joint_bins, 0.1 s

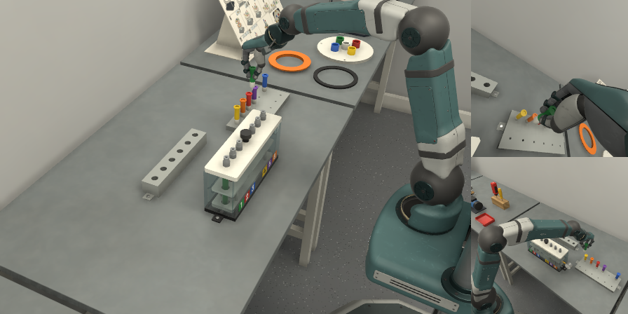R joints 18 15 96 29 -1, 626 -170 204, 5 -2 -100, 95 -30 5, 5, tips 15 36 124, 24 53 125, 6 59 125. Torso joints 472. Base. Camera 24 1015 938, 38 -69 -62, -87 -49 2

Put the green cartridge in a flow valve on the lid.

121 121 135 128 128 0 128 128 128 128 128 128 128 128 128 128 128 128 128
